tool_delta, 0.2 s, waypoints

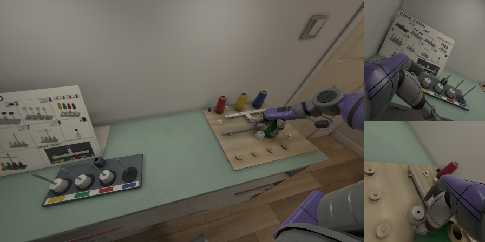R 378 427 359, 0 100 -1, -80 0 60, 37, tips 15 11 124, 15 82 125, 6 43 74, -10 40 66. L -463 316 -59, 73 50 47, 55 0 -84, 96, tips 15 12 123, 21 -106 124, 4 -106 125, -13 -107 122. Base. Head -29 46. Camera 491, 0 72 70, 100 0 0

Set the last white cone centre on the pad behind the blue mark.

R500501518499500500493t500505500i500496500m500500499r500500500 L500499500 B500500500 E501500
